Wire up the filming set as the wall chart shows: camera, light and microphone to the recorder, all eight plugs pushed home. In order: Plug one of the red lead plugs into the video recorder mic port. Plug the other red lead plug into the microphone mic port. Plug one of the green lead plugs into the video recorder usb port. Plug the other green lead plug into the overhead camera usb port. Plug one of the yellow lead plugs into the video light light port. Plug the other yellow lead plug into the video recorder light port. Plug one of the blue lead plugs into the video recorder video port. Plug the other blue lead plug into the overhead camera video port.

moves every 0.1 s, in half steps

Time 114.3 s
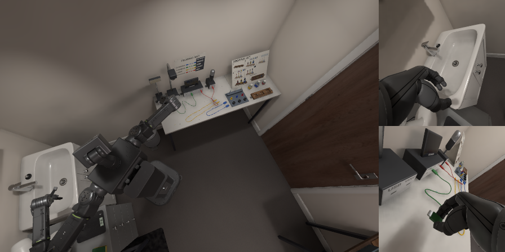C567 R467834446500600500594500534011t512526604i519550605m507550605r492536547l482535543e470735394 L281790245519598497597481483026t513480604i520441605m505441605r491466556l482467550e333734177

hold
hold
hold
R493510520501500498500t503524491i499488496m498489495
R486520541t503525490m498488494
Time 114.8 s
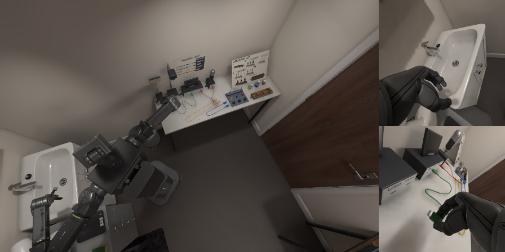C567 R467835447500600500594500534011t512526605i519550605m506550605r492536547l482535543e470735395 L281790245519598497597481483026t513480604i520441605m505441605r491466556l482467550e333734177

R479530561503498497500
R475532571503498497500i498488495
R477528570503498497500
R476520564
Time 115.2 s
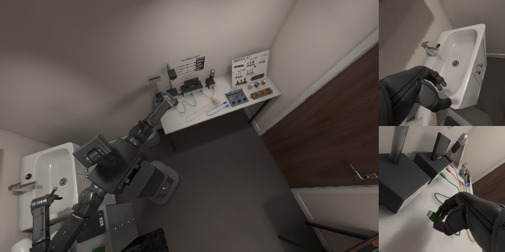C567 R463840457501600500594499535011t512526605i519549605m506550605r492536547l482535543e460740402 L281790245519598497597481483026t513480604i520441605m505441605r491466556l482467550e333734177

R481514552
R485508542
R491504526
hold
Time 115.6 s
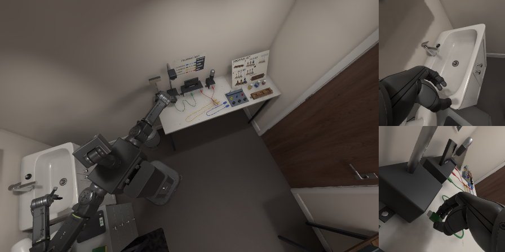C567 R460842465502600501594498535011t512526605i519549605m506550605r492536547l482535543e452744406 L281791245519598497597481483026t513480604i520441605m505441605r491466556l482467550e333734177

R499500504
hold
hold
hold
R503498500
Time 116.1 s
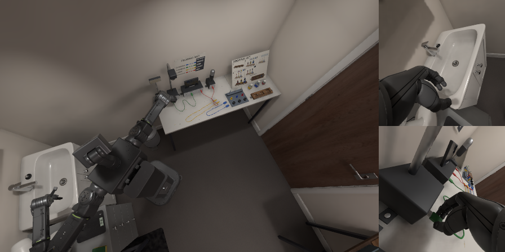C567 R460842466502600501594498535011t512526605i519549605m506550605r492536547l482535543e451744407 L281790245519598497597481483026t513480604i520441605m505441605r491466556l482467550e333734177

R503498503500504500500
R502498504500506500500
R502500504
R499500504
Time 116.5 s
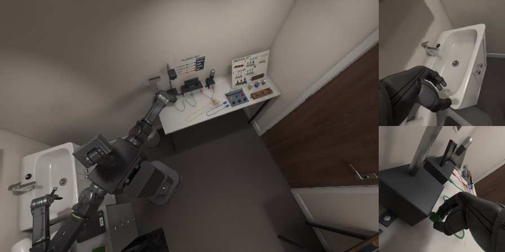C567 R460842467502600501594498533011t512526605i519549605m506550605r492536547l482535543e450745407 L281790245519598497597481483026t513480604i520441605m505441605r491466556l482467550e333734177

R499500504503502500500
R499498504
R499498504504502501500
R497498503
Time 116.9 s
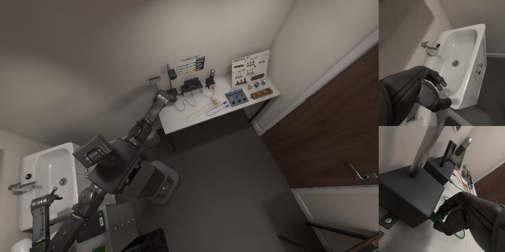C567 R460842467502600503595498532011t512526604i519549605m506550605r492536547l482535543e449745407 L281791245519598497597481483026t513480604i520441605m505441605r491466556l482467550e333734177

R496500505504504501500
R498500506
R496500507503504503500
R496500507503502503500
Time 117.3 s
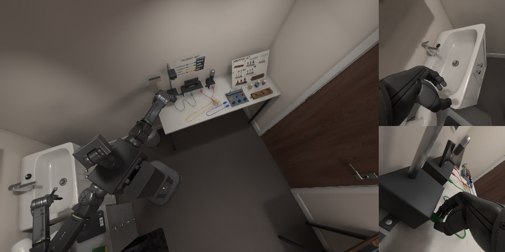C567 R460842468501600504595498530011t511526604i519549605m506550605r492536547l482535543e448745408 L281790245519598497597481483026t513480604i520441605m505441605r491466556l482467550e333734177

R496500507
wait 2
R499500504500498500500
R500500500
R503500497498496499500
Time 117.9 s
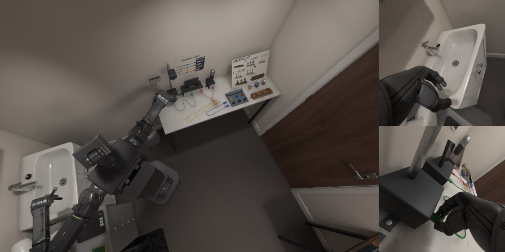C567 R460842468501600504595498530011t511526604i519549605m506550605r492536547l482535543e449745408 L281790245519598497597481483026t513480604i520441605m505441605r491466556l482467550e333734177

R502500494
R502498491496496499500
R504498490
hold
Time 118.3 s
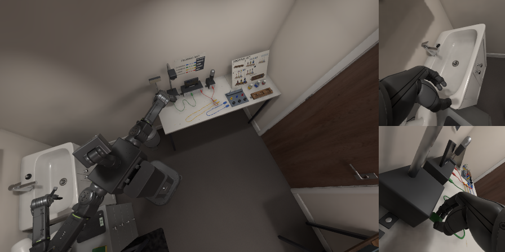C567 R460842467502600503595498532011t512525605i519549605m506550605r492536547l482535543e450745407 L281790245519598497597481483026t513480604i520441605m505441605r491466556l482467550e333734177

hold
hold
R503498497
hold
hold
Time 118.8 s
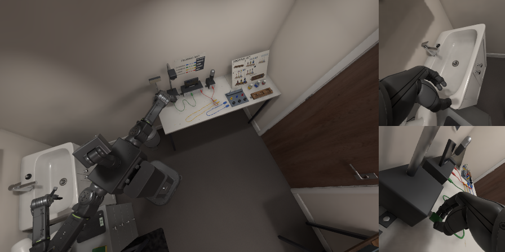C567 R460842466502600502595498532011t512525605i519549605m506550605r492536547l482535543e450744407 L281790245519598497597481483026t513480604i520441605m505441605r491466556l482467550e333734177

hold
hold
R501498496
Rt505525490i499489496
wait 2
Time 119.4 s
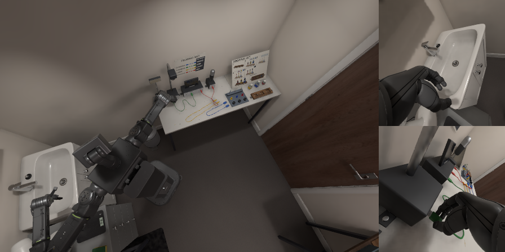C567 R460842466502600502595498532011t514526605i521550605m506549605r492536547l482535543e451744407 L281790245519598497597481483026t513480604i520441605m505441605r491466556l482467550e333734177

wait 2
R498496499500496500500
R497496500502492501500
R497496500
R497496503
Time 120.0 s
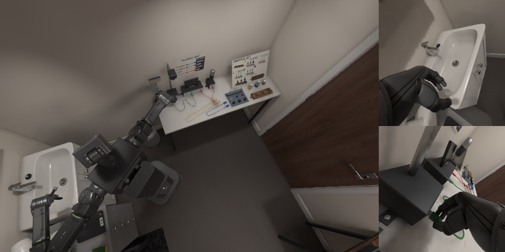C567 R460842466501600503594498535011t514526605i521550605m506549605r492536547l482535543e451744407 L281791245519598497597481483026t513480604i520441605m505441605r491466556l482467550e333734177

R497498503t502525490i497489496
R498498506502500501500
R499500504502502501500
R499500504504502501500
